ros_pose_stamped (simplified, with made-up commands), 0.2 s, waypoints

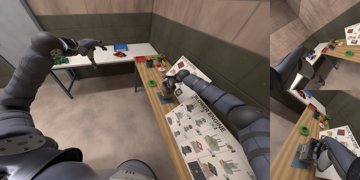R 719 -99 1032, 0 -1 -100, 97 23 0, 0, tips 17 35 107, 20 55 108, 7 45 70, -10 41 62, -22 41 56. L 518 329 1326, 47 -4 -88, -88 8 -47, 96, tips 15 13 123, 24 -106 124, 6 -106 126, -10 -40 66, -22 -39 60. Base. Camera 127 22 1556, 66 19 -72, 27 -96 0
right_pose: {position: {x: 0.7194, y: -0.0988, z: 1.0318}, orientation: {x: 0.621, y: 0.784, z: -0.003, w: 0.003}}
right_gripper: {position: 0.0003}
right_thumb: {thumb_x: 0.0169, thumb_y: 0.0349, thumb_z: 0.1066}
right_index: {index_x: 0.0203, index_y: 0.0554, index_z: 0.1084}
right_middle: {middle_x: 0.0066, middle_y: 0.0450, middle_z: 0.0695}
right_ring: {ring_x: -0.0095, ring_y: 0.0414, ring_z: 0.0620}
right_little: {little_x: -0.0219, little_y: 0.0409, little_z: 0.0561}
left_pose: {position: {x: 0.5181, y: 0.3295, z: 1.3256}, orientation: {x: -0.655, y: 0.716, z: -0.179, w: 0.161}}
left_gripper: {position: 0.0960}
left_thumb: {thumb_x: 0.0148, thumb_y: 0.0127, thumb_z: 0.1228}
left_index: {index_x: 0.0239, index_y: -0.1060, index_z: 0.1242}
left_middle: {middle_x: 0.0064, middle_y: -0.1059, middle_z: 0.1257}
left_ring: {ring_x: -0.0098, ring_y: -0.0402, ring_z: 0.0660}
left_little: {little_x: -0.0215, little_y: -0.0390, little_z: 0.0595}
base: {forward: 0.0000, left: 0.0000, turn_left: 0.000}

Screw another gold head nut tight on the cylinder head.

right_pose: {position: {x: 0.7193, y: -0.0980, z: 1.0318}, orientation: {x: 0.621, y: 0.784, z: -0.003, w: 0.003}}
right_gripper: {position: 0.0000}
right_thumb: {thumb_x: 0.0189, thumb_y: 0.0349, thumb_z: 0.1066}
right_index: {index_x: 0.0183, index_y: 0.0554, index_z: 0.1084}
right_middle: {middle_x: 0.0066, middle_y: 0.0450, middle_z: 0.0696}
right_ring: {ring_x: -0.0095, ring_y: 0.0414, ring_z: 0.0621}
right_little: {little_x: -0.0217, little_y: 0.0409, little_z: 0.0561}
left_pose: {position: {x: 0.5181, y: 0.3297, z: 1.3257}, orientation: {x: -0.655, y: 0.716, z: -0.179, w: 0.161}}
left_thumb: {thumb_x: 0.0148, thumb_y: 0.0128, thumb_z: 0.1231}
left_index: {index_x: 0.0238, index_y: -0.1063, index_z: 0.1242}
left_middle: {middle_x: 0.0064, middle_y: -0.1057, middle_z: 0.1256}
left_ring: {ring_x: -0.0098, ring_y: -0.0403, ring_z: 0.0654}
left_little: {little_x: -0.0206, little_y: -0.0391, little_z: 0.0591}
